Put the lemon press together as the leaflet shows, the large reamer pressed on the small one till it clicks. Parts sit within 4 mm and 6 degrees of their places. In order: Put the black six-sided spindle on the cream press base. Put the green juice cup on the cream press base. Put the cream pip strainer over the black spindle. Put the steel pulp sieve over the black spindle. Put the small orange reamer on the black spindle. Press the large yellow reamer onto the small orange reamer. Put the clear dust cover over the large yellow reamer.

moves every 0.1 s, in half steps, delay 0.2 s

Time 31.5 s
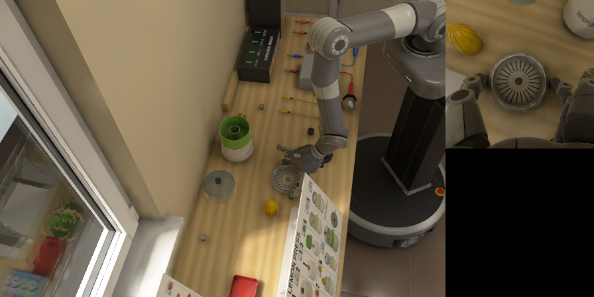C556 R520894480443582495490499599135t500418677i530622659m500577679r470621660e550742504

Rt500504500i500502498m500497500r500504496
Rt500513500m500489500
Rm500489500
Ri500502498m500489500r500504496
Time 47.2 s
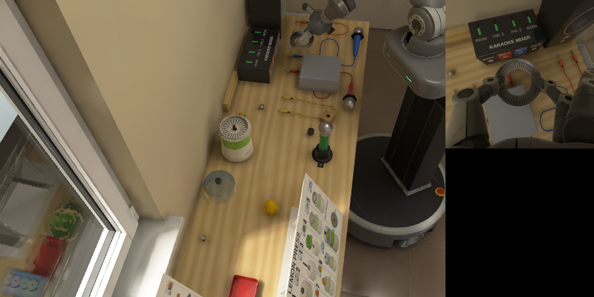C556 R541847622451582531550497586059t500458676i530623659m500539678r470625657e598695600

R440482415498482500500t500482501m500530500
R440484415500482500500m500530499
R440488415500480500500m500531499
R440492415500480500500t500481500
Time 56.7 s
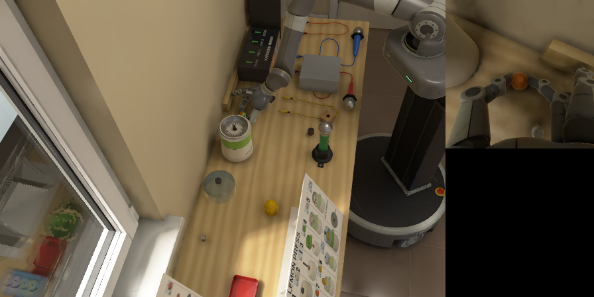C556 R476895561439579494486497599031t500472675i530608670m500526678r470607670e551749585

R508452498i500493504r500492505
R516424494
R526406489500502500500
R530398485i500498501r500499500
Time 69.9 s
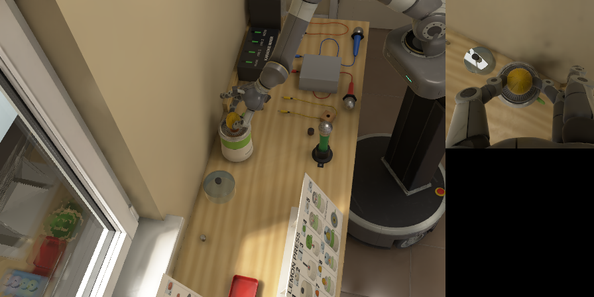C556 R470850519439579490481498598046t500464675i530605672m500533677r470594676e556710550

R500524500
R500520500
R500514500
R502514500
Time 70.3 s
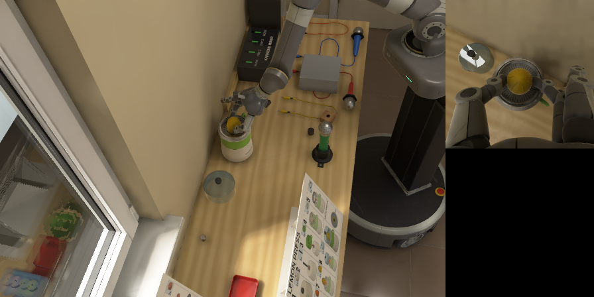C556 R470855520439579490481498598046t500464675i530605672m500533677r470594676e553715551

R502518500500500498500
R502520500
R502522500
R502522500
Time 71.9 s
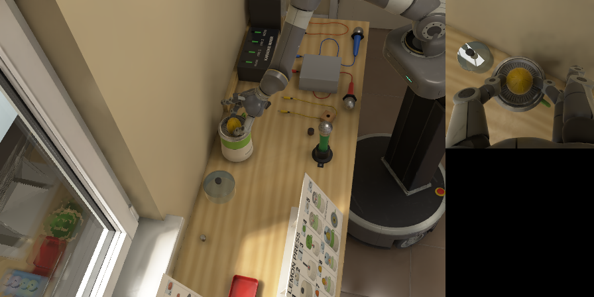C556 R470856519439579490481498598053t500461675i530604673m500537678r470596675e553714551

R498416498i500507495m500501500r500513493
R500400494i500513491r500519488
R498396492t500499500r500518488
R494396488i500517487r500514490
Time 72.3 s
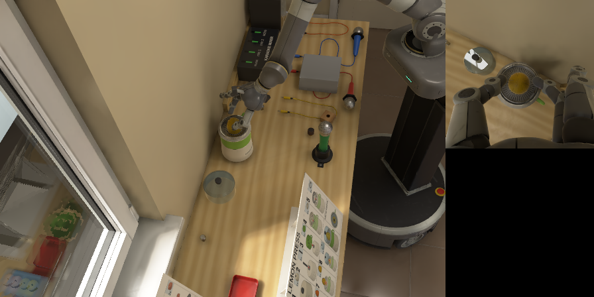C556 R470842519439579490481498598053t500461675i530607671m500537678r470607670e562701547

R492396484i500511491
R491398478502500498500i500508493r500503497
R489398472r500502498
R485400460e558468421
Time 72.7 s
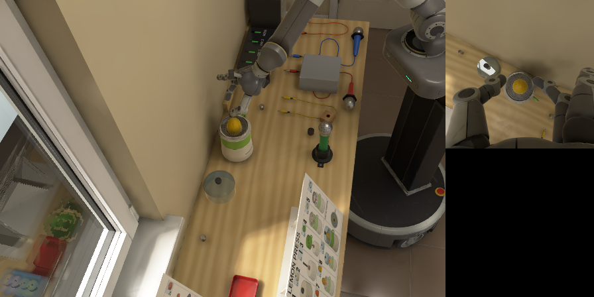C556 R469819516439579490481498598054t500460675i530622660m500538678r470623659e576688535

R481408454i500503497
R475424441
R470446423
R468482413
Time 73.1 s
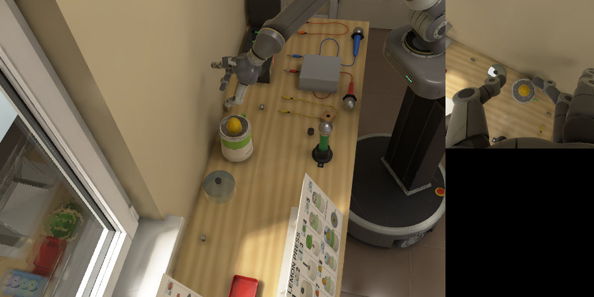C556 R466798507440579490481498598054t500460675i530622659m500538678r470624657e586683520

R468522413i500504496
R470556425502500502500
R475578437
R481590450
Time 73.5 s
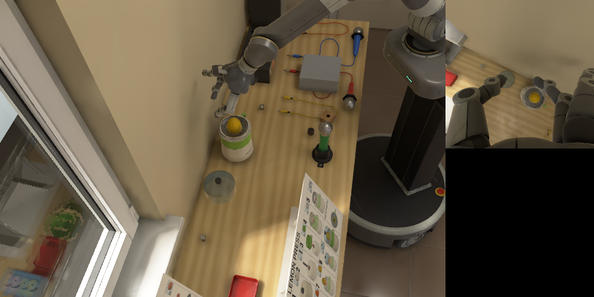C556 R459797489440579490481498598054t500460675i530622659m500538678r470624657e583692504

R485594460
R489598470
R491602476
R492604480
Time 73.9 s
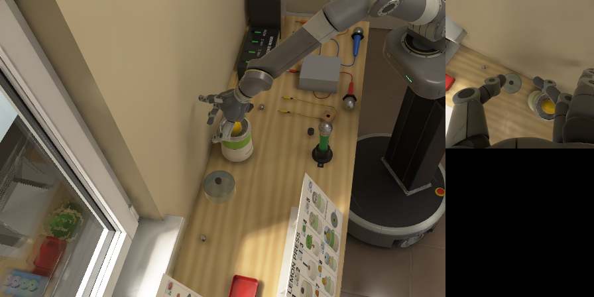C556 R455816478440579491481497598054t500460675i530622659m500538678r470624657e574705496

R494606484
R496606488
R498606492
R498604496
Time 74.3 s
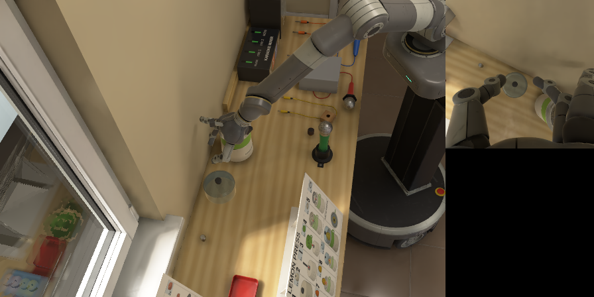C556 R453842473440579491481497598054t500460675i530622659m500538678r470624657e566720492

R498600498
R500586500
R500566502
R502542502
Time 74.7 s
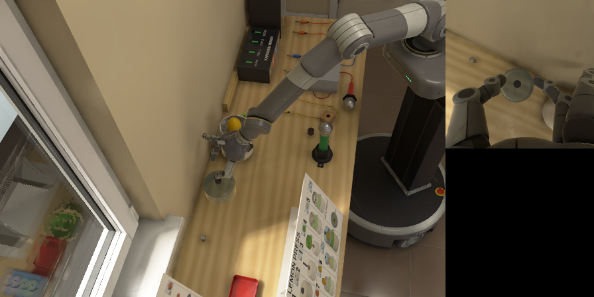C556 R453862471440579491481496598054t500460675i530622659m500538678r470624657e559735492

R500518502
hold
hold
hold
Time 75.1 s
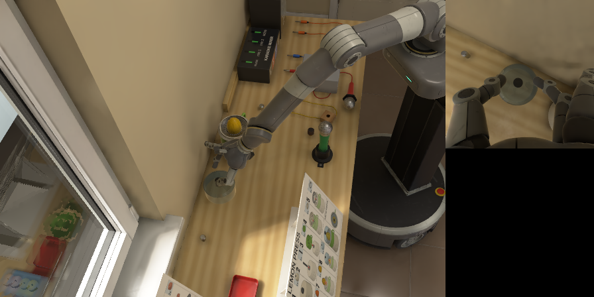C556 R453869472439579491481497598054t500460675i530622659m500538678r470624657e557739492

R502500500502500500500
hold
hold
hold
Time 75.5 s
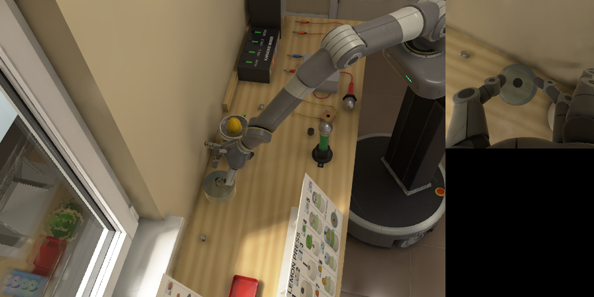C556 R453869471439579491481496598054t500460675i530622659m500538678r470624657e558739491

hold
R500524500t500503500i500502498m500496500
R500548500t500504500
R500552500m500496500
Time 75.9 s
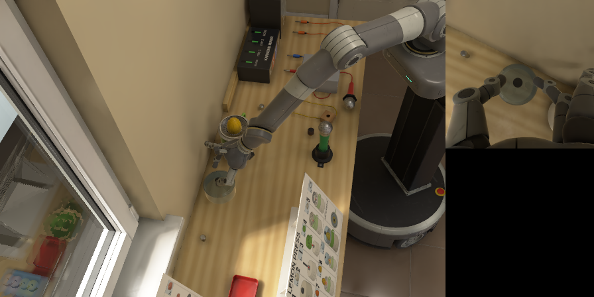C556 R453871472439579492481496598054t500460675i530622659m500537678r470624657e557741491

R500536500t500504500i500503497m500496500
R502518500t500502500m500496500
Rt500510498i500501499m500484496r500496504
Rt500502500i500504496m500496500r500501500
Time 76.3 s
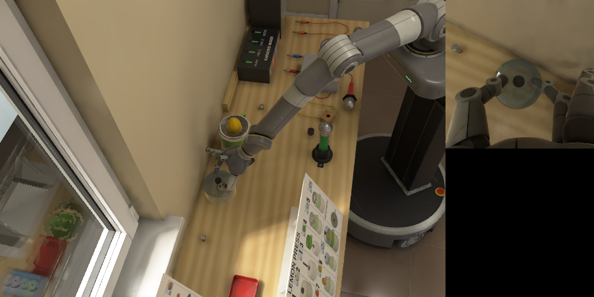C556 R453880472439579492481496598043t500465675i530621661m500531678r470624657e556748491

Rt500509498i500501499m500488497r500495504
Rt500497501i500505496m500508502r500502498
Rt500497501r500503497
Rr500505496
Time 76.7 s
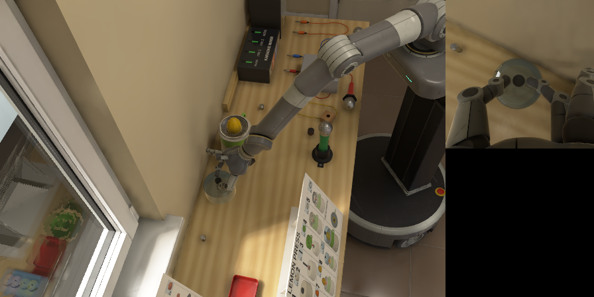C556 R453879472439579492481496598029t500470674i530619662m500522676r470619662e556748491

Ri500504496r500505496
Rt500503500m500496500r500503497
Rt500504500i500502498m500496500
Rm500496500
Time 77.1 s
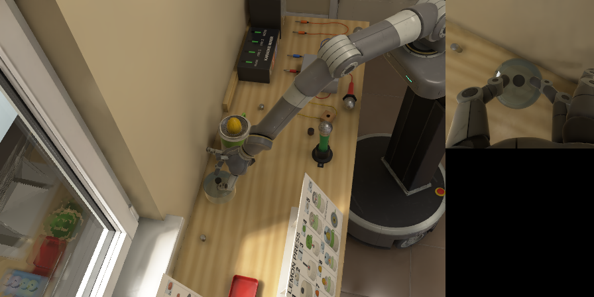C556 R453879472439579492481496598040t500467676i530622660m500531678r470623658e556748491

Rt500504500m500496500
Rt500504500m500496500
Rt500504500m500496500
Rt500504500m500496500
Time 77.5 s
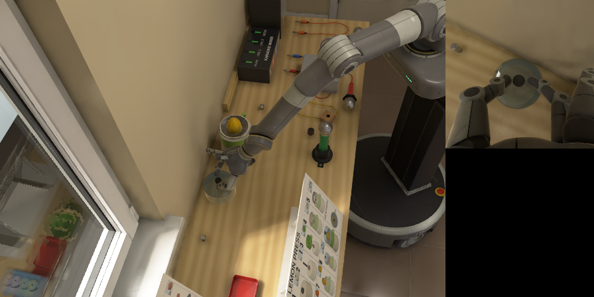C556 R453879472439579492481496598030t500472675i530621660m500525678r470621660e556748491

Rt500504500m500496500
Rt500504500m500496500
Rt500504500m500496500
Rt500503499m500495498
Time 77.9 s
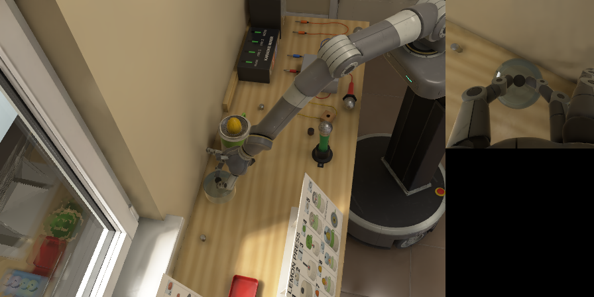C556 R453879471439579492481496598022t500476676i530621660m500521678r470621660e556748491

Rt500512495i500500499m500481492r500500499
Rt500521491i500496503m500468484r500496503
Rt500524490i500493505m500464482r500493505
Ri500494505r500494504
Rt500524490i500496503r500496503
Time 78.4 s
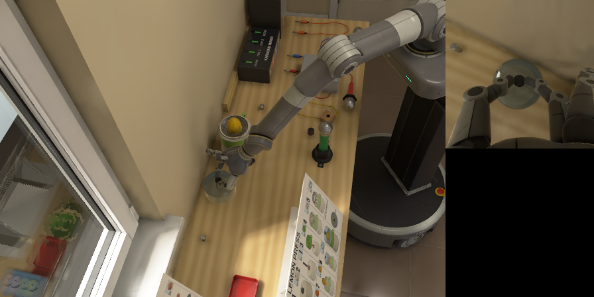C556 R453880472439579492481496598018t500477675i530616665m500519677r470616665e556748491

hold
Ri500498501r500501499
hold
R500494500
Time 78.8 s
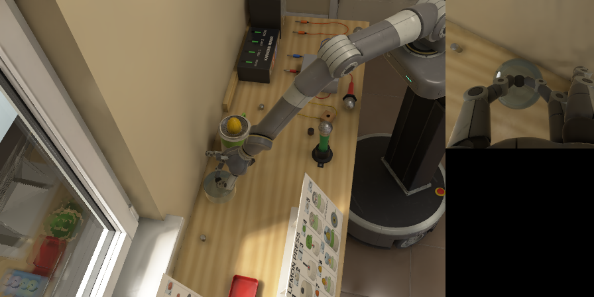C556 R453879472439579492481496598018t500478675i530610669m500519677r470608670e556748491

R500470500t500523490i500496502
R502442502i500495503
R504418504i500495503
R504406510i500495503r500505497
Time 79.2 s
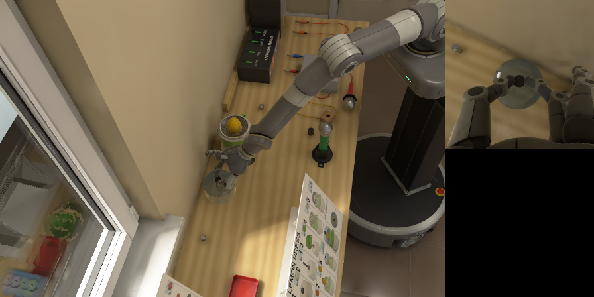C556 R453875471439579491481496598018t500478675i530606671m500519677r470603673e557742492

R504400516
R507402524
R511404534
R515410542
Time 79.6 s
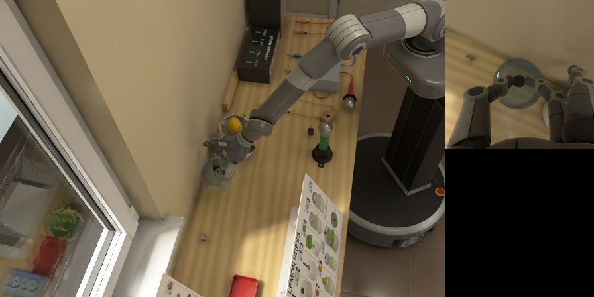C556 R454854474439579491481496598018t500478675i530601674m500519677r470607671e562724494

R517416552
R521422560
R526434573
R530446581
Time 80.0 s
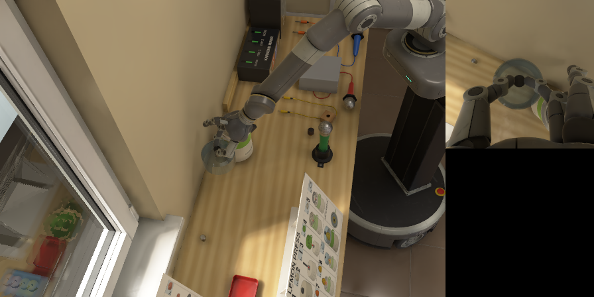C556 R457835484439579491481496598018t500478675i530601674m500519677r470608670e568707504

R532460589
R532474593
R532490591
R530500585
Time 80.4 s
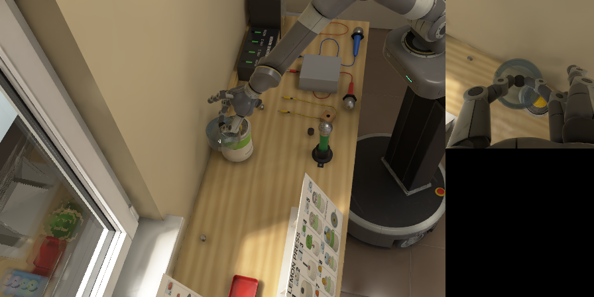C556 R464824502439579492481496598018t500478675i530601674m500519677r470608670e571694522

R525510565
R515514542e495500542
R507512522e496502518
hold
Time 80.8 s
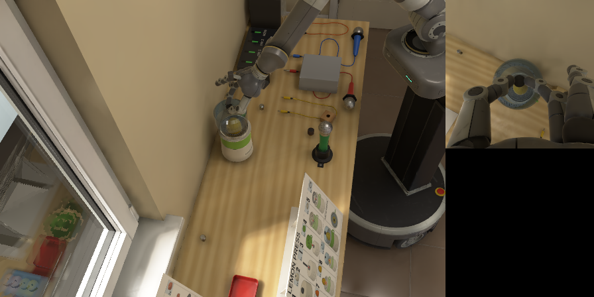C556 R470824518439579492481496598018t500478675i530601674m500519677r470608670e571692536

hold
hold
hold
R500528498
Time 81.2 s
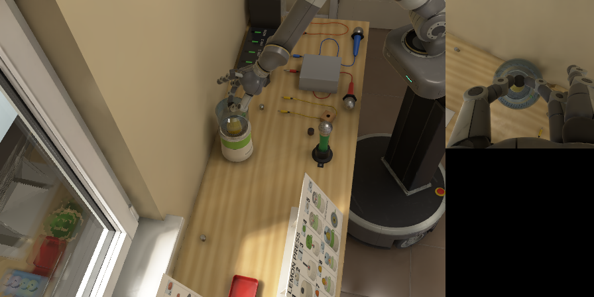C556 R470825520439579491481496598018t500478675i530601674m500519677r470608670e571692537

R500554498
R500558498
R500542500
R502520500
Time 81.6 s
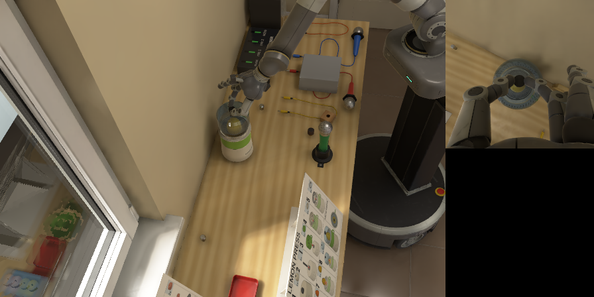C556 R470835519439579492481496598018t500478675i530601674m500519677r470608670e565697538

hold
hold
hold
hold
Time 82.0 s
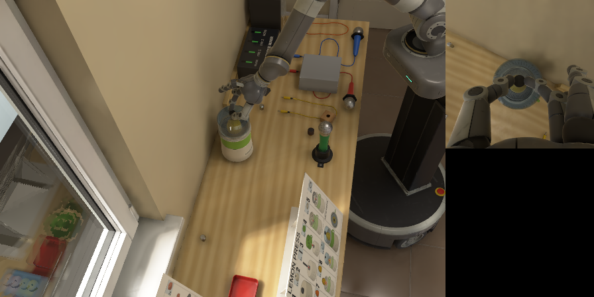C556 R470837519439579492481496598018t500478675i530601674m500519677r470608670e564699538

R500500500
R500504500
R500508500
R500512500
R500512500
R502512500
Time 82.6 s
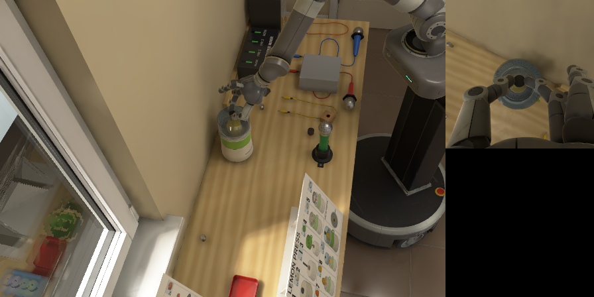C556 R470839519439579492481496598018t500478675i530601674m500519677r470608670e563700538

R502510500
R500508500
hold
hold
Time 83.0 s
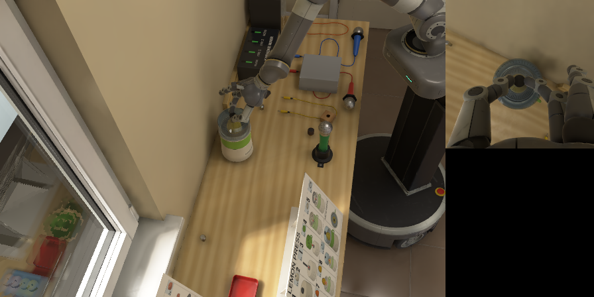C556 R471841519439579491481496598018t500478675i530601674m500519677r470608670e561702538

Rt500521491m500468485
Rt500510497m500485495
Rt500499500m500500501
R500500502t500498500m500501500
Rt500497500m500502500
R500500500t500497499m500503499
Rt500492500i500509495m500509500r500506496
Rt500497500i500514491m500504500r500507495
R502480500t500491501m500510501r500511492
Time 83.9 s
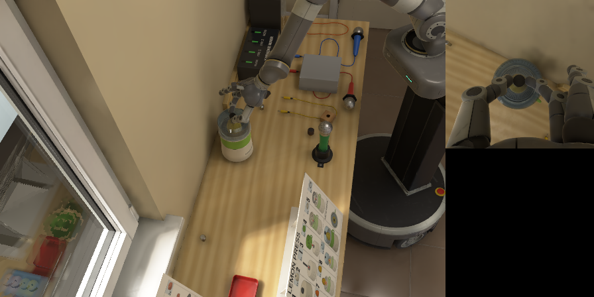C556 R470841519439579492481496598025t500474675i530601674m500522677r470608670e562702538

R504454500t500485501i500506495m500515501r500510492
R518430502t500487501i500513489r500509492
R534420505i500513490r500508493
R548422505t500496500i500513489r500505496
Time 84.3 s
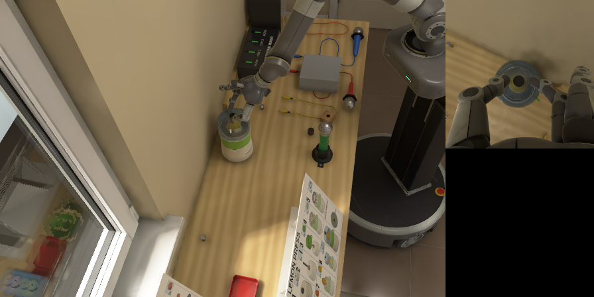C556 R471835520439579492481496598049t500463676i530611668m500535678r470618663e567695538

R558428507r500505496
R558440507r500504496
R548452505
R530472503
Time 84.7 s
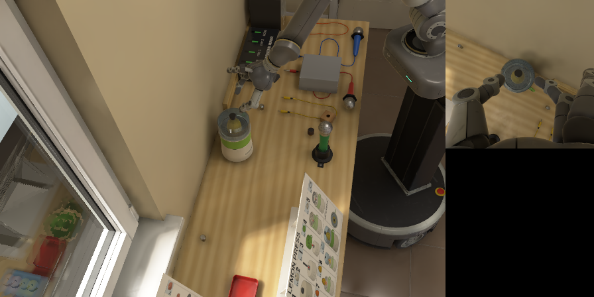C556 R484816521439579492481496598061t500457676i530624658m500541678r470623659e583682539

Rr500504496
R500500500r500503497
hold
hold
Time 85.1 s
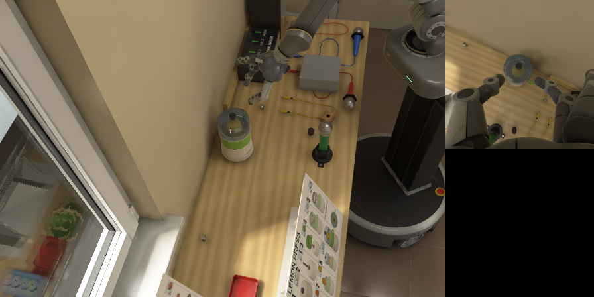C556 R488813522439579492481496598061t500457676i530624657m500541678r470621660e588679539

Rr500503497
hold
Rr500503497
Rr500503497
Rr500503497
